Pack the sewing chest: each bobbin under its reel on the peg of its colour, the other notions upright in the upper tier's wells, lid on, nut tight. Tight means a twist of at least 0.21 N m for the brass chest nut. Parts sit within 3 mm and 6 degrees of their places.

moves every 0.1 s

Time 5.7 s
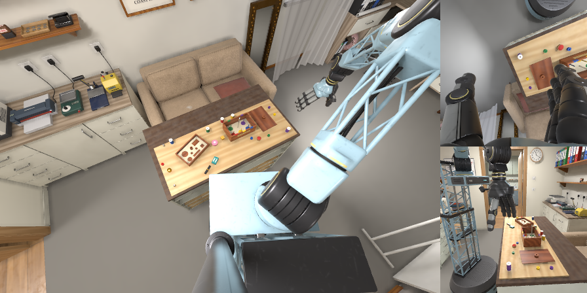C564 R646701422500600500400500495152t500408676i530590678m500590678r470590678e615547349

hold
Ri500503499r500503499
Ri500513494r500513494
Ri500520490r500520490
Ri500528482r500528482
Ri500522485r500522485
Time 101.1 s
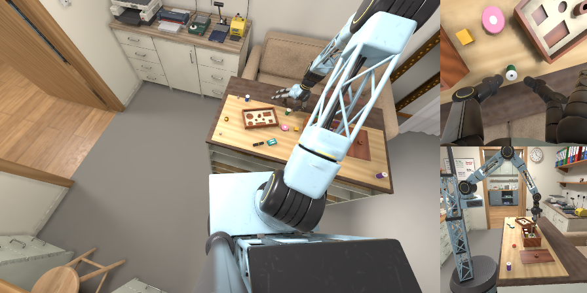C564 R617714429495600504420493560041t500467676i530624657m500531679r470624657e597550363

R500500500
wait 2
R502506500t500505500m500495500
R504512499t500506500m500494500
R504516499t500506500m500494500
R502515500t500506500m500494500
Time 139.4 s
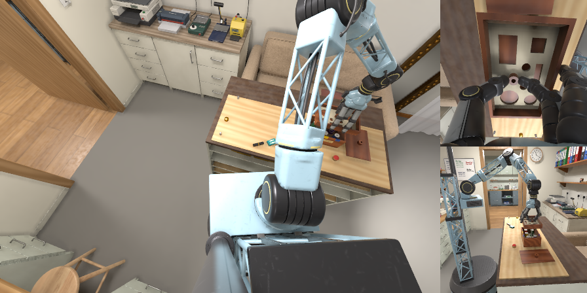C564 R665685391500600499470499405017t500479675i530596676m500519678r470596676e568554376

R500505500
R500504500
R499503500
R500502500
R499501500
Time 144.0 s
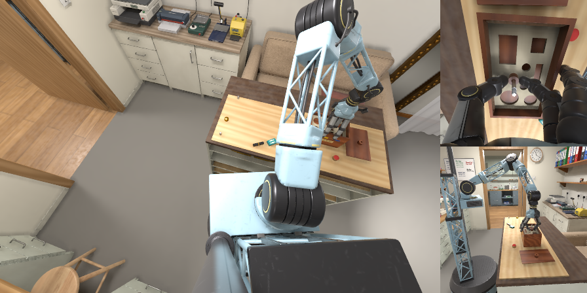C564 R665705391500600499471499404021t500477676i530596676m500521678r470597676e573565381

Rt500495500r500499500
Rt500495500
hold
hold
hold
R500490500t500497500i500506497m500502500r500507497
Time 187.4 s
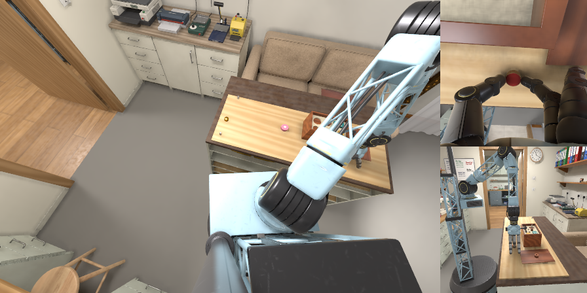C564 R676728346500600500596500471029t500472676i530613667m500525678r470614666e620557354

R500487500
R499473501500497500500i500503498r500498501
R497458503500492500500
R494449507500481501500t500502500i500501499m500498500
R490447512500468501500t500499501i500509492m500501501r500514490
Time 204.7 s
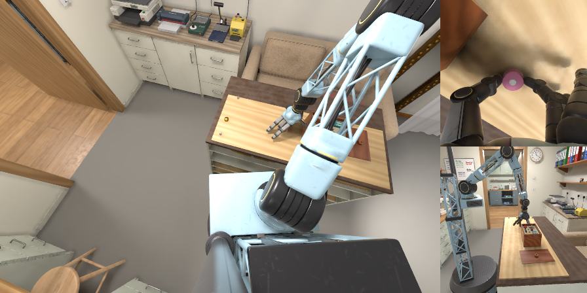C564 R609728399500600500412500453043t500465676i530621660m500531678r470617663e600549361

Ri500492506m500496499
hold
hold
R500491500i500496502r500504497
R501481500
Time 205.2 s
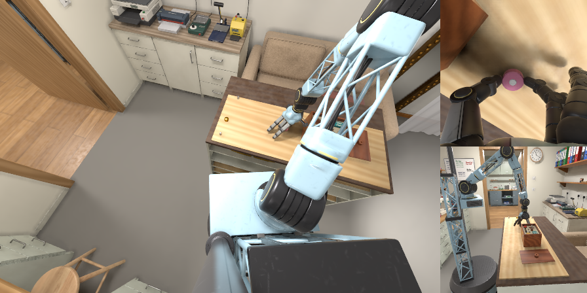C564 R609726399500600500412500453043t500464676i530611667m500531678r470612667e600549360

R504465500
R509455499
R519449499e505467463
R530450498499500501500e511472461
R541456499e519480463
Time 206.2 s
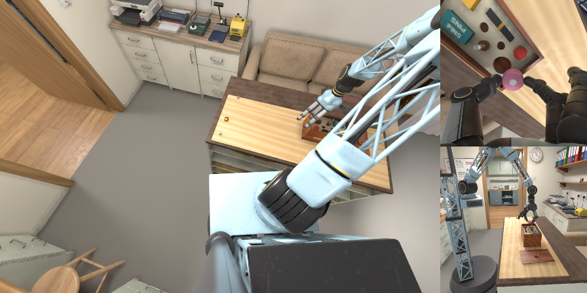C564 R645696398497600498412497454043t500464676i530610667m500531678r470614666e615534334

R530515499
R514513500500501500500
R503508500
hold
hold
R500500500
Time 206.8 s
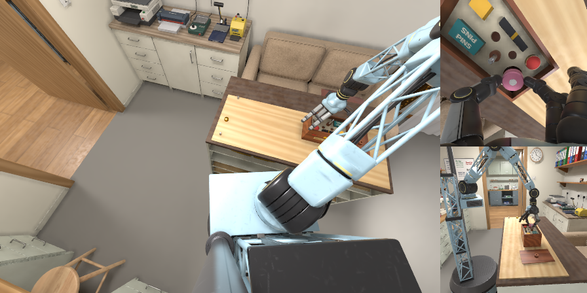C564 R651701397497600498411496454043t500464676i530610667m500531678r470614666e621540335

hold
hold
hold
R500504500
R500508501
R500510501
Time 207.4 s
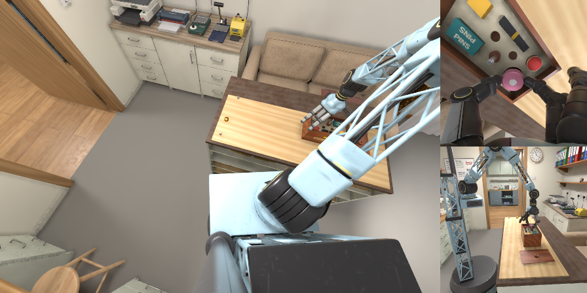C564 R651703398497600498411496454043t500464676i530610667m500531678r470614666e622541336

R500508500
R500506499
R500504499
hold
hold
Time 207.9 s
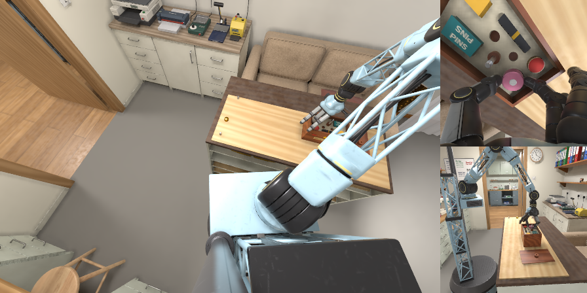C564 R651705398497600498411497454043t500465676i530610667m500531678r470614666e623542337

R500501500
hold
hold
hold
R499501499
hold
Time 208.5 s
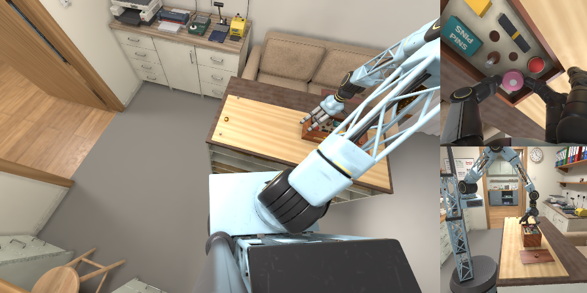C564 R651705397497600498411497454043t500464675i530610667m500531678r470614666e622542337

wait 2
R499500500t500502500m500498500r500501499
Rt500499500m500499500r500501500
R500499500m500501500
Rt500499500r500501499
R500498500t500499500m500501500
R500497500t500498500m500502500r500498501
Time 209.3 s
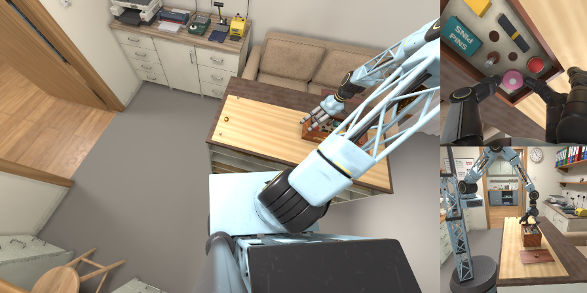C564 R651705397497600498411497454045t500463676i530610667m500532678r470614666e622542337

R500492500i500506496m500504500r500505497
R500488500i500509494m500504500r500508494
R499483500500499500500i500509494r500510492
R499482500i500508494r500507494
R500487500i500506495
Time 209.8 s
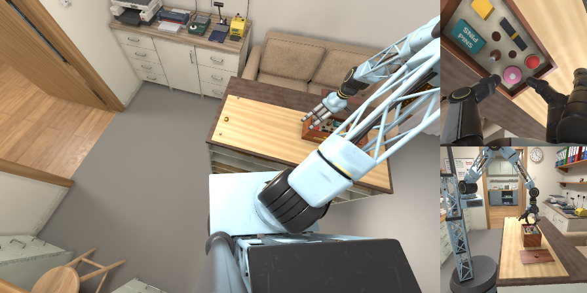C564 R651698397497600498412497454051t500462676i530620661m500536678r470621660e621538334

Rr500504496
Ri500503498
hold
Rr500503497
hold
hold
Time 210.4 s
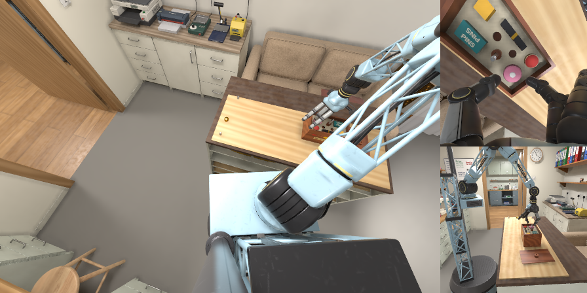C564 R651697397497600498412497453051t500462676i530625657m500536678r470620661e620538333

R491496499501502500500t500503500m500496500r500505496
R479493498501504500500t500506500m500493500
R459494498501507499500t500510500m500490500
R444499497502509499500t500506500m500495500
R436503496502510499500t500504500m500495500
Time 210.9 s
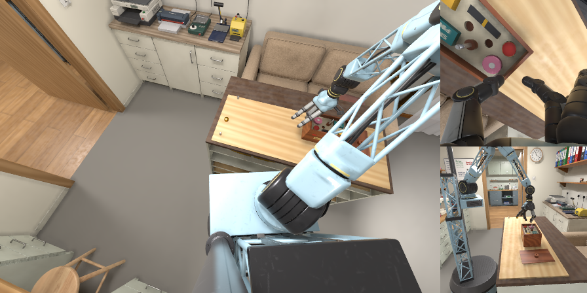C564 R634696397498600501407499463035t500469676i530625657m500528678r470623659e612532334

R435505494502510499500t500499500m500499500e458484514
R435507495502510499500t500502500i500498502m500495499r500499500
R436508496503511499500t500501500i500500499m500499500r500502498
R439509495502510499500t500500501
R443508496502509500500t500502500i500499501m500496499r500503498
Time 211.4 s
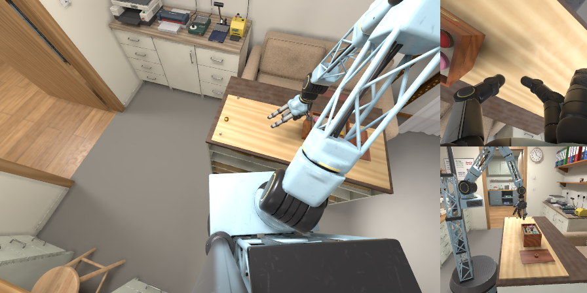C564 R602700395501600505402502481032t500470676i530621660m500525678r470621660e590526342

R445508497502509500500t500501500i500503497m500500501r500504496
R448508496502509500500m500498500r500503497
R449509496502508500500t500502500i500504496m500502500
R450509497502508500500i500505496m500501500
R451509497502508500500i500503497
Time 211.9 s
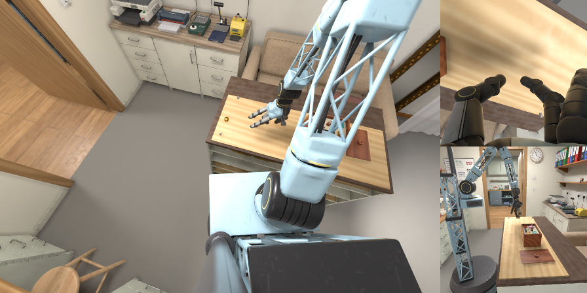C564 R576704393502600509400503496029t500472676i530623659m500525678r470624657e570525349

R451508497502507500500i500504496
R451509496502507500500i500501499
R451509497502508500500i500501499
R450509496502508500500
R450509497503508500500
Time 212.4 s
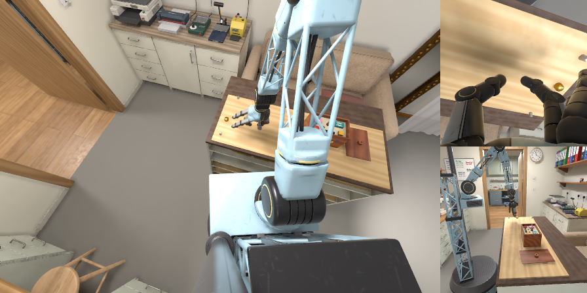C564 R551709392504599512401503510029t500473676i530624657m500525678r470624657e546527354

R449510496503508500500
R449511496503508500500
R449511497503508500500
R449511497503508500500
R449511497502508500500
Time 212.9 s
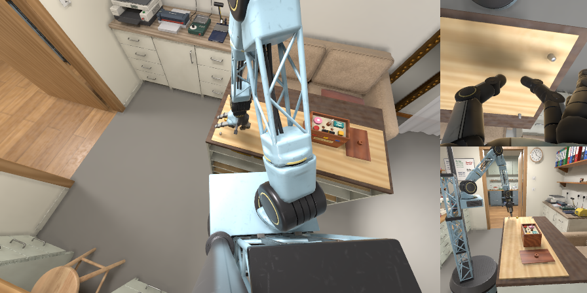C564 R525714390506598516403502525029t500473676i530624657m500525678r470624657e519532353

R447512496503508500500
R445513496503508500500
R452513496503507501500
R466511498502505501500
R483507499501503500500
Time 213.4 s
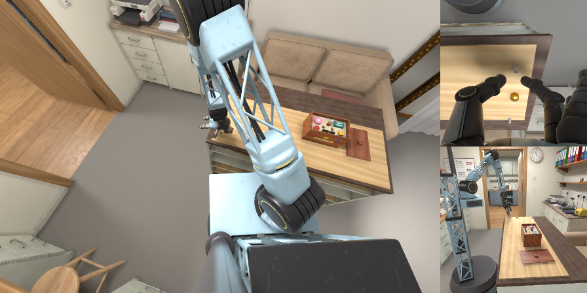C564 R503720389508598519407500537029t500473676i530625657m500525678r470624657e495539347

R493503500
hold
hold
hold
hold
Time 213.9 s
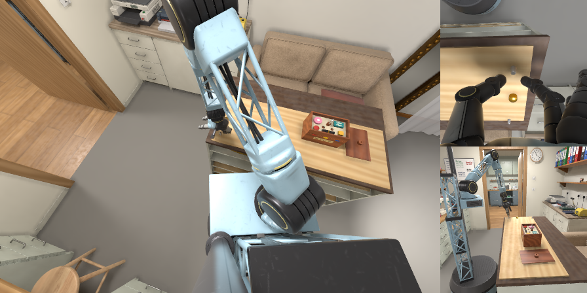C564 R502721389508598519407501537029t500473676i530625657m500525678r470624657e492540347

hold
hold
R501507500t500501500m500498500
R502513501t500505500m500495500
R502517501m500495500
R501516501t500505500m500495500
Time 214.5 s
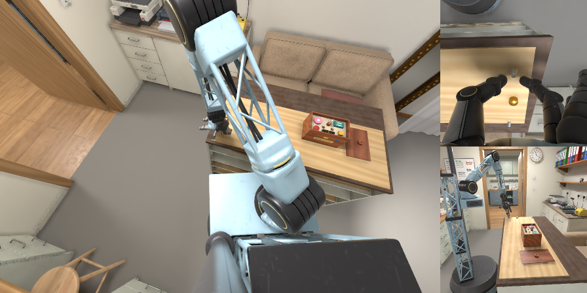C564 R503724389508598519407501537024t500475676i530625657m500522678r470624657e492544350

R499512500t500505500m500495500
R500507500t500505500m500495500
Rt500505500m500495500
R501500500t500505500m500498500
Rt500502499i500498502m500495498r500499501
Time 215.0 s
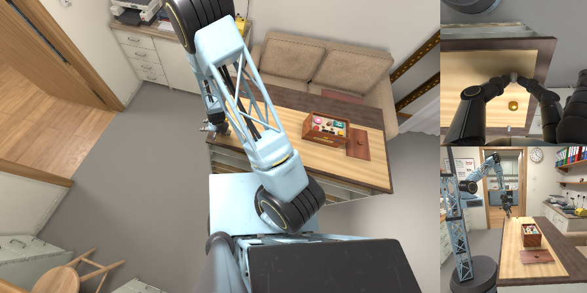C564 R502728389508598519407500537013t500481676i530625657m500517679r470624657e491547352

Ri500494505r500494505
Ri500493506r500493506
Ri500492506r500492506
R500500500i500492506r500492506
hold
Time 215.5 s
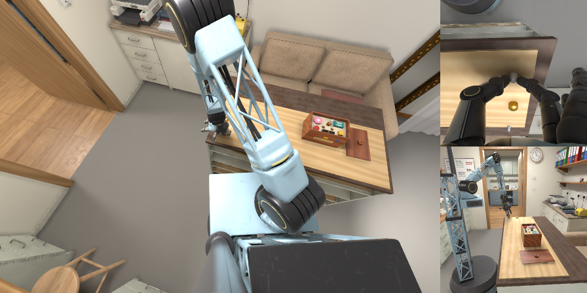C564 R502728389508598519407500537013t500480676i530617663m500516678r470617663e491547353

Ri500495503r500495503
hold
hold
R502491500500501501500
R507482499500504501500
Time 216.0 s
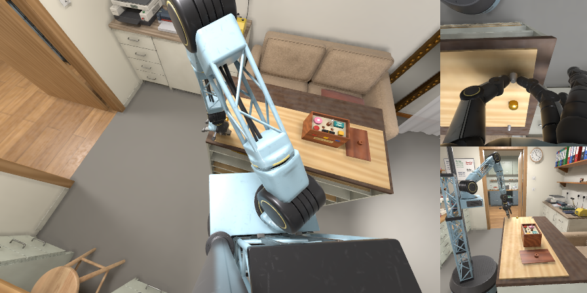C564 R503726389508598519407500538013t500480676i530610667m500516678r470611667e492546352

R523475499500513503500
R540475498500522505500
R553476500500529506500
R558478500500531506500
R557480499500532506500
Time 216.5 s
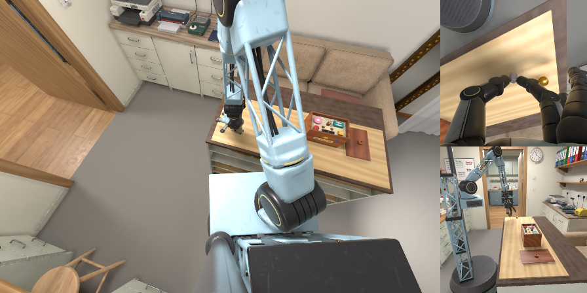C564 R525714389507598517432492573013t500480676i530610667m500516678r470611667e513534353

R557482499500532506500
R557483499499532506500
R557484499499532506500
R557484500499532505500
R559485499500533505500e549488491
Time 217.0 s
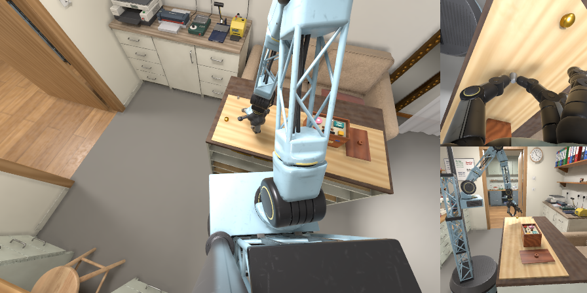C564 R554706388505599513482488598013t500480676i530610667m500516678r470611667e540525351

R561485499500534505500e549489489
R567485499499538505500e548491488
R571484500499539505500e541492487
R566486500499537505500e531495491
R564487500499537504500e524498494
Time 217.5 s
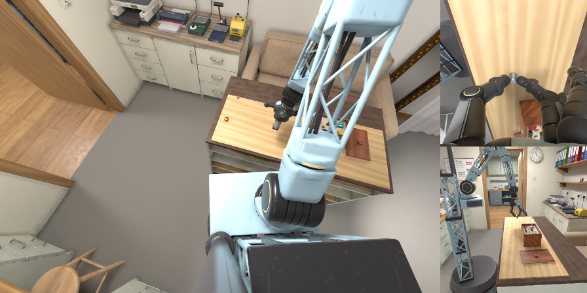C564 R586699388503600509545491589013t500480676i530610667m500516678r470611667e562521346

R566488500499537504500e518501498
R567489499498538503500e515504502
R567490500498538503500e513507506
R567491500498538502500e512511511
R567494500499538502500e512515515
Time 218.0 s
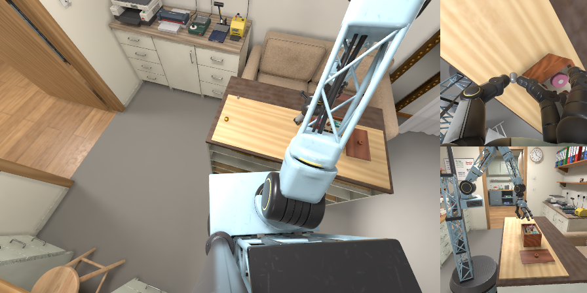C564 R620693387501600504591497541013t500480676i530611667m500516678r470611667e571523347

R567495500498538502500
R567499499498538502500
R566503500498536501500
R559511499498532500500
R547517500499526500500
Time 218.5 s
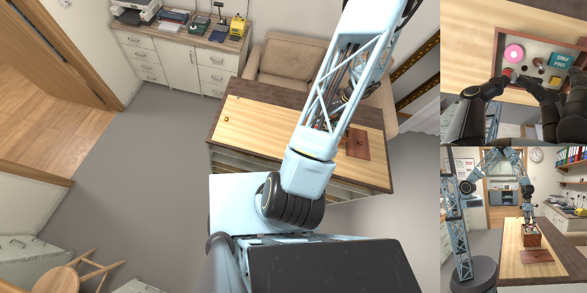C564 R652695386500600500598501480013t500480676i530611667m500516678r470611667e580536358

R528519500499516500500
R513515500500507499500
R502508500
hold
R500500500
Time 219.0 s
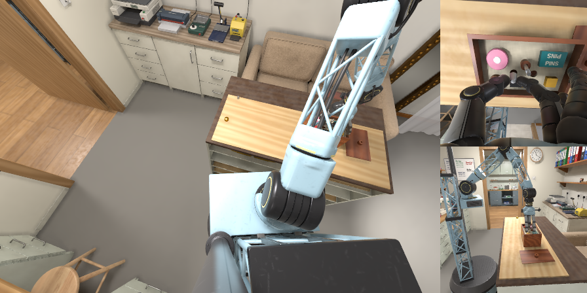C564 R657700386500600500595500470013t500480676i530611667m500516678r470611667e585543363

hold
hold
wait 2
R500504499
R499509498
R499510498
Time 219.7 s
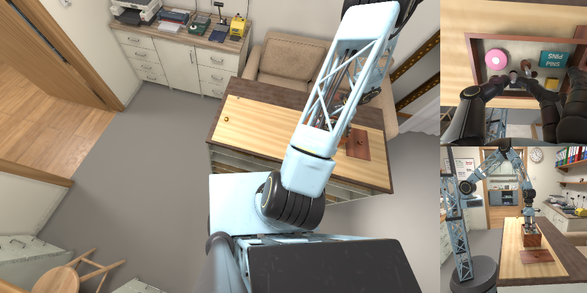C564 R657703386500600500596500471013t500480676i530611667m500516678r470611667e586543363

R500507500
R500505500
R500504500
R500502499
R500501499
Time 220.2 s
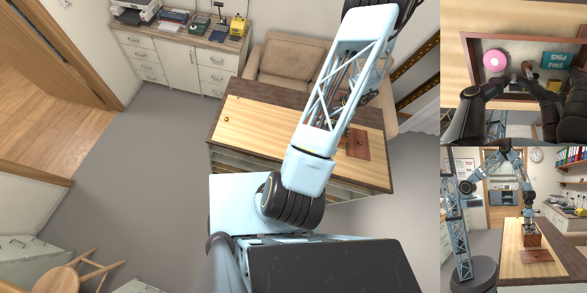C564 R657705386500600500596500471013t500480676i530611667m500516678r470611667e587545364

R499501498
hold
hold
hold
hold
